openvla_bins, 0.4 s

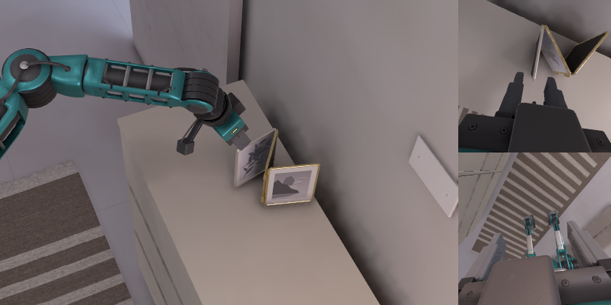R -169 436 1045, -3 60 80, -36 74 -57, 94. L 14 -33 1513, 31 34 89, 60 65 -46, 33. Camera 1373, 3 -60 -80

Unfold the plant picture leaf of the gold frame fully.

128 128 128 128 128 128 255 140 137 153 128 128 128 90
